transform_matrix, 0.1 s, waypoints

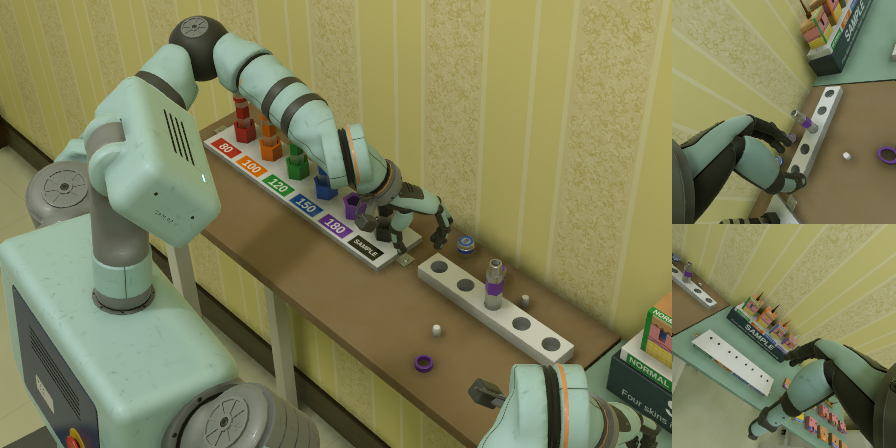R 317 -472 329, 0 0 -100, 100 0 0, 81, tips 13 -10 103, 18 89 104, 3 90 105. L 490 33 146, 0 1 -100, -95 30 0, 38, tips 12 -14 104, 20 -64 105, 5 -65 105. Base. Camera -212 -875 1237, 39 63 -67, 82 -57 -5
right matrix: -0.001 1.000 -0.002 0.317 1.000 0.001 0.002 -0.472 0.002 -0.002 -1.000 0.329; gripper: 0.081; thumb: 0.013 -0.010 0.103; index: 0.018 0.089 0.104; middle: 0.003 0.090 0.105
left matrix: -0.299 -0.954 -0.002 0.490 -0.954 0.299 0.007 0.033 -0.006 0.004 -1.000 0.146; gripper: 0.038; thumb: 0.012 -0.014 0.104; index: 0.020 -0.064 0.105; middle: 0.005 -0.065 0.105
base: 0.000 0.000 0.000

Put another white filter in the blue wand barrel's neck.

right matrix: -0.001 1.000 -0.001 0.317 1.000 0.001 0.001 -0.472 0.001 -0.001 -1.000 0.329
left matrix: -0.293 -0.956 -0.004 0.487 -0.956 0.293 -0.001 0.011 0.002 0.004 -1.000 0.129; gripper: 0.037
base: 0.000 -0.001 -0.001
